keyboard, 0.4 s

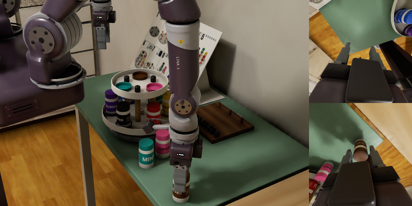R 70 640 771, 0 100 -1, -19 0 -98, 55. L -181 503 1367, 0 100 0, -8 0 -100, 60. Base. Camera 704, 0 48 88, 100 0 0

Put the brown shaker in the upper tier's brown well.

R> x20
